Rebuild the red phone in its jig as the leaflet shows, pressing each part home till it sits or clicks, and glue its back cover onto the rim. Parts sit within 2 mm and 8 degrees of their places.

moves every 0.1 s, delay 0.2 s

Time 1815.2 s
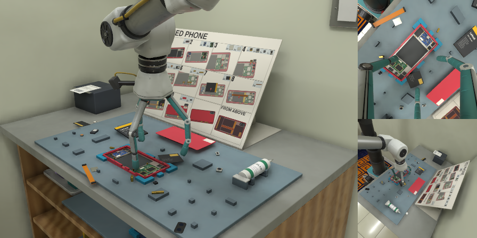C520 R488595446497599512551491585124t500432700i559534700m441535700e515485357

hold
hold
hold
hold
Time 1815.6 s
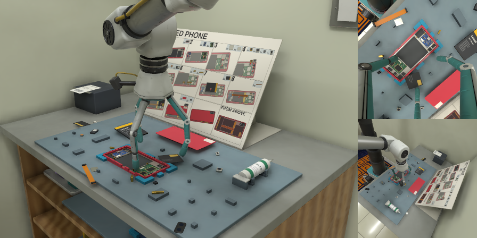C520 R487595447495599510548494588124t500431699i559534700m441535700e515485359

hold
hold
hold
hold
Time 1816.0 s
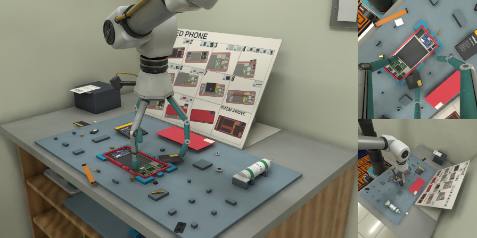C520 R487595447495599509547494588124t500432699i559534700m441535700e515485359

hold
hold
hold
hold
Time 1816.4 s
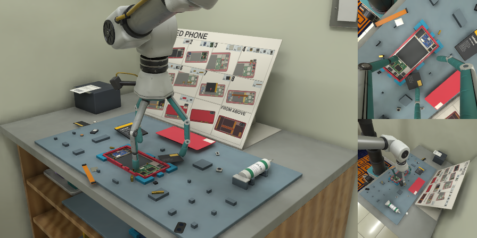C520 R487595447495599509547494588124t500432699i559534700m441535700e515485359

hold
hold
hold
hold
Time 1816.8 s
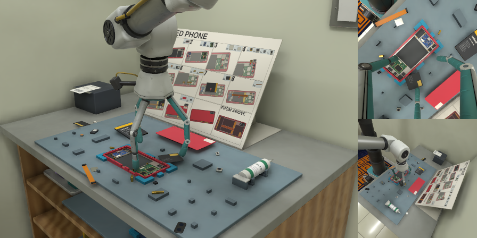C520 R487595447495599509547494588124t500432699i559534700m441535700e515485359

hold
R498507498
R499502498503503498500t500499502
R500497497503505497500e501497494
R500497497
hold
Rt500500499
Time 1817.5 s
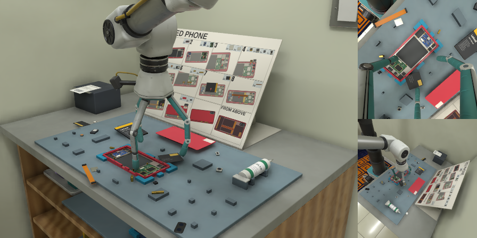C520 R487595446496599510549494587124t500432701i559534700m441535700e515485358

hold
R499504500
R498508500500500501500t500500499
R497510501500498501500
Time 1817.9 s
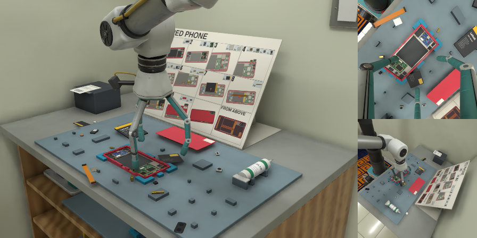C520 R488594446498599512551491586124t500431700i559534700m441535700e515485357

R496508502500496501500
R496506501500496500500
hold
R497505500501499499500t500500501
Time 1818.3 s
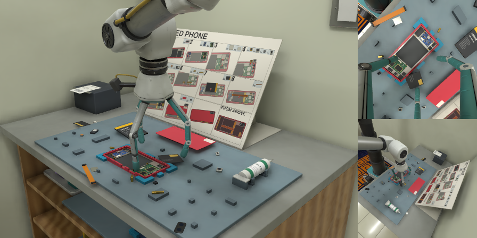C520 R488596446496599511549492587124t500431699i559534700m441535700e515485358

hold
hold
hold
Rt500500501
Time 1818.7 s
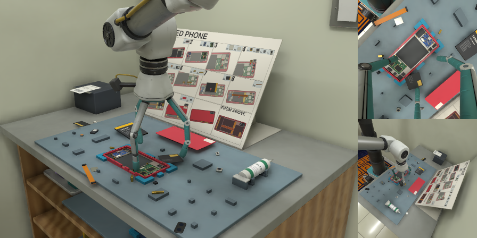C520 R487596447496599510547493588124t500432699i559534700m441535700e515485359

hold
hold
hold
hold
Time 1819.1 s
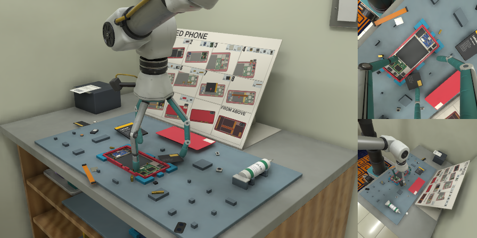C520 R487596447496599510547494588124t500432700i559534700m441535700e515485359

hold
Rm500499500
hold
hold
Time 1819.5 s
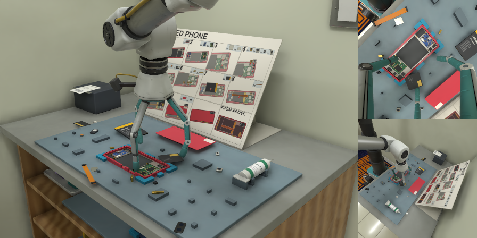C520 R487596447496599510547494588124t500431700i559534700m441535700e515485359

hold
hold
hold
Rm500499499
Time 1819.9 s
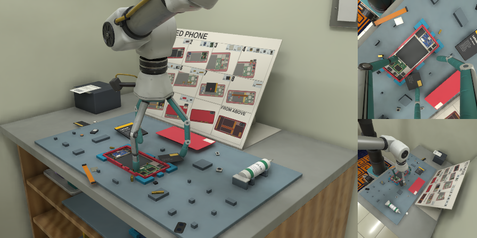C520 R487596447496599510547494588124t500431700i559534700m441534699e515485359

hold
Rt500501500
R498505498m500499500
R499500498502503499500
R500495497503505498500m500499501
R500494498
R499495498502503499500
Rt500499500
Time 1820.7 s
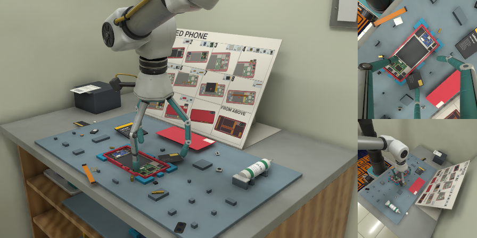C520 R488595446497599511550492586123t500432700i559534700m440534699e515485358

Rm500501500
R498505500
R498509500
R497510501499497500500
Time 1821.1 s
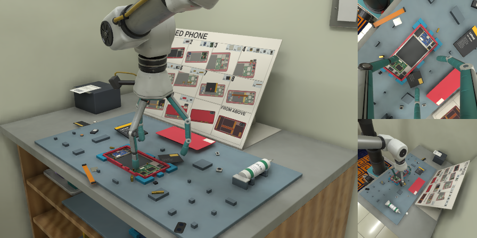C520 R488594446497599512551491585124t500432700i559534700m441534700e515485357

R496508502499495500500
hold
hold
hold
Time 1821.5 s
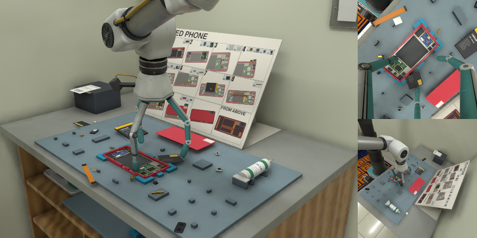C520 R487596447496599510548493587124t500431699i559534700m441534700e515485358

R498505499502500499500
hold
Rt500500501
hold
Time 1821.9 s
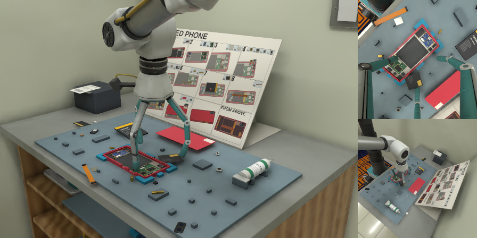C520 R487596447496599510547494588124t500431699i559534700m441534700e515485359

hold
hold
hold
hold
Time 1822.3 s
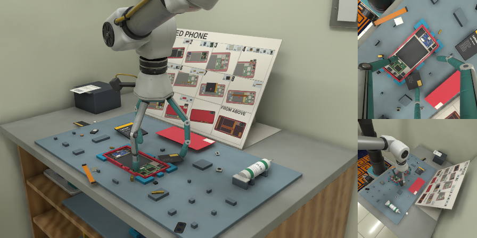C520 R487596447496599510547494588124t500431700i559534700m441534700e515485359

hold
hold
hold
hold
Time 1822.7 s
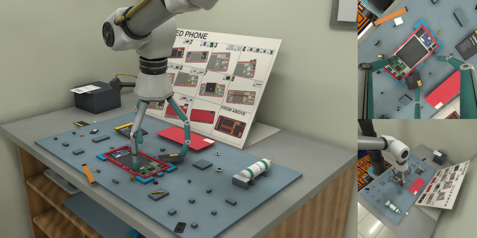C520 R487596447496599510547493588124t500431700i559534700m441534700e515485359

Rt500501501
hold
R498505498t500501500m500499500
R499500498502503499500t500501500
R500495497503505498500
R500494497
R499495498502503499500
